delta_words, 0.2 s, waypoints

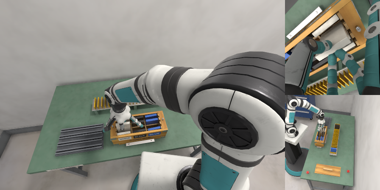R -108 641 309, -2 100 -1, -15 1 99, 10, tips 0 -14 146, 95 -31 143, 7 10 146, -8 10 146, -99 -32 140. Base. Camera 826, 0 79 62, 100 0 0

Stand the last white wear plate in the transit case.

R right 1 down 37 ccw 2 close 10t500515491i505498496m498487493r502488494l498500499 B500500500
